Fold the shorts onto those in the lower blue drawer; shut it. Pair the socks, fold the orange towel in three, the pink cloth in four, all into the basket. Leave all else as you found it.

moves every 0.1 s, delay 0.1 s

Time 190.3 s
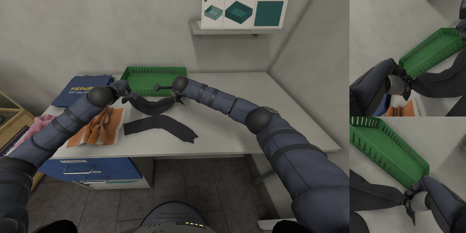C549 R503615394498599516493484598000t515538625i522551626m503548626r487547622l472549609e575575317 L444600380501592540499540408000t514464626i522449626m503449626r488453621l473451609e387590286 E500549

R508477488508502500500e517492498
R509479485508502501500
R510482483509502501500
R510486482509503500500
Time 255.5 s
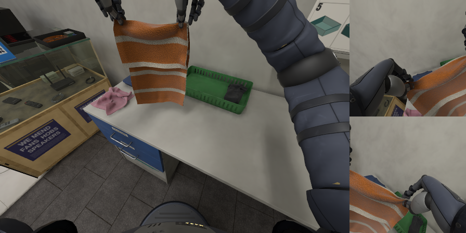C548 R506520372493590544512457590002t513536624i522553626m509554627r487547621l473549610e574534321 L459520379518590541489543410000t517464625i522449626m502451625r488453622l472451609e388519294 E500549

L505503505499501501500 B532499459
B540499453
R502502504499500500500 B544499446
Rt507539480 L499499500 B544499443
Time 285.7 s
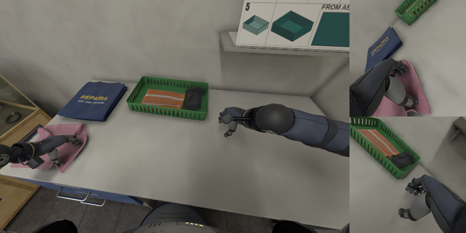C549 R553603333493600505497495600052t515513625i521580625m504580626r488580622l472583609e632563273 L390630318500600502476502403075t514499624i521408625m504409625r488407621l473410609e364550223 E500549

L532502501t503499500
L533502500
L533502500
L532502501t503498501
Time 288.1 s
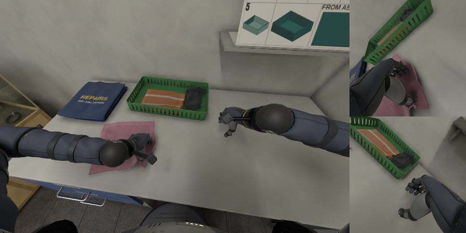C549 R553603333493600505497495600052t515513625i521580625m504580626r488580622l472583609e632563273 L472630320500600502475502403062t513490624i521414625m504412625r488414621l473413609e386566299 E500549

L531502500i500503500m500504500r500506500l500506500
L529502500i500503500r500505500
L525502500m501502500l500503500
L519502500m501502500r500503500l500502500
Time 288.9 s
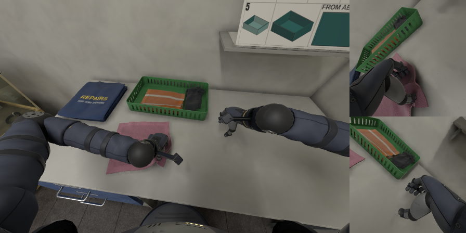C549 R553603333493600505497495600052t515513625i521580625m504580626r488580622l472583609e632563273 L488630320501600502476502403056t513489624i521418625m504418625r488423621l473421609e402572310 E500549

Li500501500
R498500500 L500497501t502495500i500503500m500502500r500501500
R494499500 L500489501t503487499i500507500m500504500
R486500499 L496482504t502481497i500510499m500506499r500502500l500502500
R476501498 L490479507t500503500i500498500m500499500r500495500l500496500e487482497
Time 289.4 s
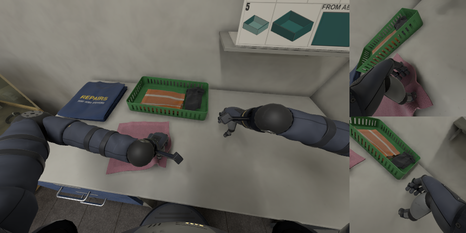C549 R551603333493600505497495600052t515513625i521580625m504580626r488580622l472583609e630564277 L488626320501600502475502403043t515481624i521424625m504421625r488424621l473422609e401569310 E500549

R469502497 L481481511499499499500l500495500e477480489
R478501498 L484490509498498499500e481487490
L494498503499499499500m500499500
R500500499 L500500500
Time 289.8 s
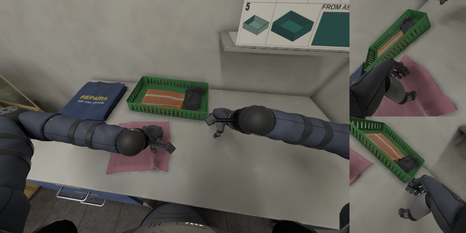C549 R541604332493600505497495600052t515513625i521580625m504580626r488580622l472583609e625567285 L482620324502600501477501403051t515486624i521420625m504419625r488419621l472417609e395564307 E500549

hold
hold
hold
R492501499 L492498503499499499500
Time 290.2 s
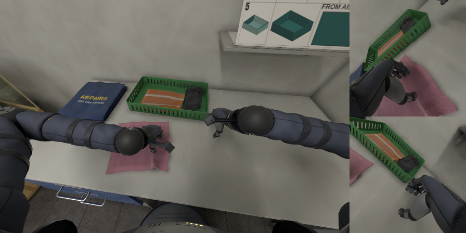C549 R541604332493600505497495600052t515513625i521580625m504580626r488580622l472583609e624567286 L482620324502600501477501403052t515487624i521420625m504419625r488419621l473417609e395564307 E500549

R485504499 L485497507498498499500
R475506498 L476496510498497499500
R468508498499500499500 L469496511497496499500
R464509498 L465496511497495498500
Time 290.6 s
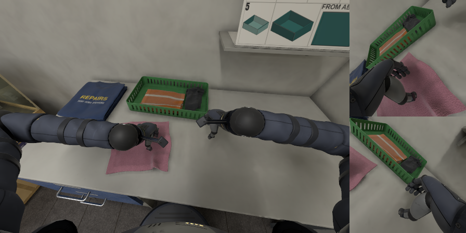C549 R531606331493600504497496600052t515513625i521580625m504580626r488580622l472583609e615572295 L472619327503600497481498402052t515487624i521420625m504419625r488419621l473417609e385561299 E500549

R461510499499500500500e462512529 L463497510498494498500e472489470
R460511499e461511527 L463498506500493499500
R461510499 L463500503501493500500
R461510499500500501500 L463502500501493499500
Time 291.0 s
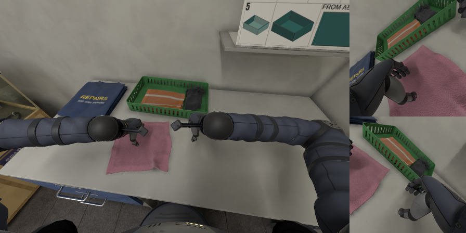C549 R516610331493600503497497600052t515513625i521580625m504580626r488580622l472583609e598577307 L458618330506600497490497401052t515487624i521420625m504419625r488419621l473417609e374557284 E500549

R461511499 L463503498501493498500
R461513499500500501500 L465504497502493498500
R463515500500500501500e465510509 L468507497503493499500
R470520501e473509505 L476512497502495499500
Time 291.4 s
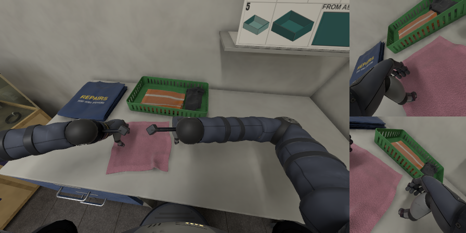C549 R498616331492600503497497600052t515513625i521580625m504580626r488580622l472583609e581583313 L442619330508600500501500400052t515487624i521420625m504419625r488419621l473417609e366556268 E500549

R479524501e481511500 L484515497501497500500
R487523500e489511498 L491516498501498500500
R493518500 L496514499502499500500
R498510500 L499508499
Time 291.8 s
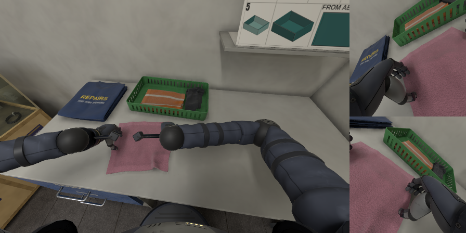C549 R489626331492600503497497600052t515513625i521580625m504580626r488580622l472583609e575587313 L435627329509600503505502400052t515487624i521420625m504419625r488419621l473417609e365557263 E500549

R500503500
hold
L500500500
R500500500
R500501500 L500502500
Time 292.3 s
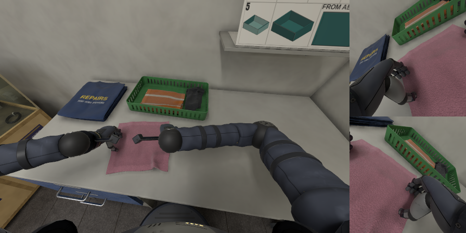C549 R489627331491600503497497600052t515513625i521580625m504580626r488580622l472583609e575588313 L435627329509600503505503400052t515487624i521420625m504419625r488419621l473417609e365557263 E500549

R500502500 L500503500
R500502500 L501503500
R500503500 L501503500
R500503500 L500503500
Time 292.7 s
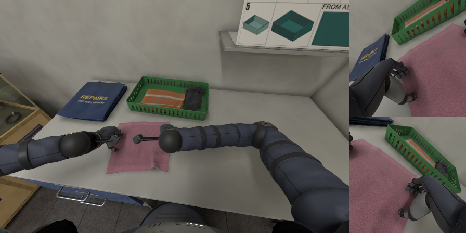C549 R489628331491600503497497600052t515513625i521580625m504580626r488580622l472583609e575588312 L435629329509600503505503400052t515487624i521420625m504419625r488419621l473417609e365558264 E500549

R500503500 L500502500
R500503500 L500502500
R500503500 L500503500
R500504500
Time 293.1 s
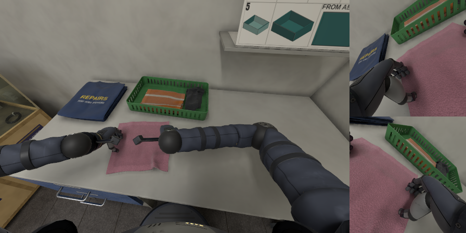C548 R489629331491600503497497600052t515513625i521580625m504580625r488580622l472583609e575589312 L435629329509600503505503400052t514487624i521420625m504419625r488419621l473417609e365558264 E500549

R499505500 L500503500t501500500
R499504500499500500500
Rm499501500
R500504500 Lm499501501
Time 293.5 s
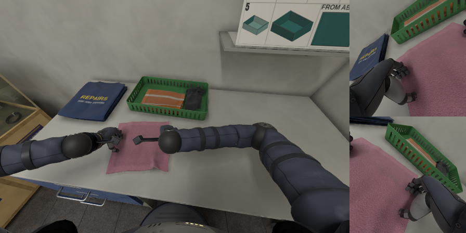C548 R489629332491600503497497600052t514513624i521580625m504580625r488580622l472583609e574589312 L435629330509600503505503400052t514487624i521420625m504419625r488419621l473417609e365558264 E500549

Lt501500501
Rt502501500
hold
Lt502500500
R500504500
Rm500500501 Lt502501500
Lm501500500
Rt501505500i500496500m500496500r500496500l500496500 L500503500499499500500t501496500i500504500m501505500r500504500l500505500
Ri500495500m500495500r500495500l500495500 L500504500t501495500i500505500r500505500
Ri500495500r500495500l500495500 Li500505500m500505500r500505500l500505500
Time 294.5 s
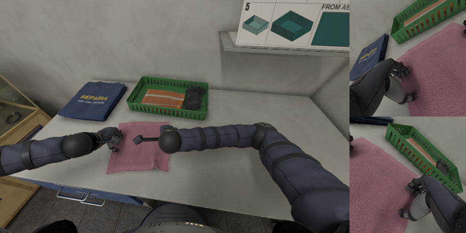C548 R489629332491600503497497600048t515515624i521577625m504578625r488577622l472579609e575589312 L435629330509600503506503400048t515485625i521423625m504423625r488422622l472421609e365558265 E500549

Rt500505500i500495500m500495500r500495500l500495500 L500503500500500500500t500495500i500505500m500505500r500505500l500505500
Ri500495500m500495500r500495500l500495500 Li500505500m500505500r500505500l500505500
Rt500505500i500495500r500495500l500495500 Lt500495500i500505500m500505500r500505500l500505500
Rt500505500i500495500m500496501r500495500l500495500 L500504500t500495500i500505500m500505500r500505500l500505500
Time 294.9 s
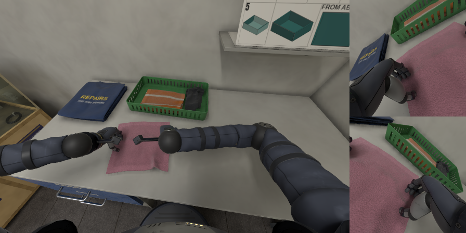C548 R489629332491600502497497600041t515517624i521572625m504573625r488572622l472574609e575589312 L436629330509600503506503400040t515483625i521428625m504427625r488428622l472427609e365558265 E500549

Rt500505500i500495500m500496501r500495500l500495500 Lt500494500i500505500m500505500r500505500l500505500
Rt500506500i500495500m500496500r500495500l500495500 Li500506500m500505500r500505500l500505500
R500505500t500506500i500494500m500495500r500495500l500495500 Lt501493500i500506500m500505500r500505500l500505500
Rt500506500i500494500m500495500r500495500l501495500 Lt501493500i500506500m500504501r500505500l500505500
